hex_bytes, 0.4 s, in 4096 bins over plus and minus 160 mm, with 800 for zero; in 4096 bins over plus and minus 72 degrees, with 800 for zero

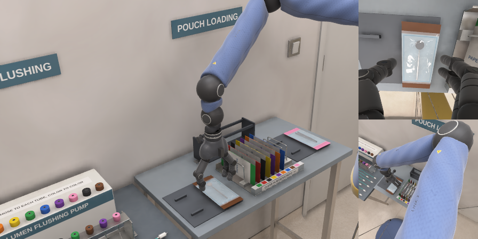R 79 798 1116, 1 100 0, 83 -1 56, 93, tips 0 -59 177, 15 57 178, -15 58 178. Base. Camera 859, -3 44 90, 100 6 0

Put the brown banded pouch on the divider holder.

7A08039217EB7FD81061F800800800800800800800800800800800800
